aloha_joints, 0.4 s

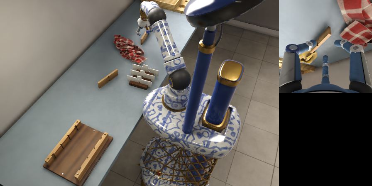R joints 38 50 -17 69 17 44 -69, 508 -485 112, 20 -24 -95, 96 23 15, 56, tips 0 -36 146, 31 18 147, -31 18 146. Torso joints 582. Base. Camera -184 900 1232, 30 -58 -76, -89 -46 -1
[0.656, 0.881, -0.293, 1.208, 0.295, 0.768, -1.205, 0.39, 0.000, -0.036, 0.146, 0.031, 0.018, 0.147, -0.031, 0.018, 0.146, 0.582, 0.000, 0.000, 0.000]

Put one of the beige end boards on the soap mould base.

[0.760, 1.120, -0.301, 0.791, 0.328, 0.910, -1.094, 0.39, 0.000, -0.037, 0.146, 0.031, 0.018, 0.146, -0.031, 0.018, 0.146, 0.582, 0.000, 0.000, 0.000]
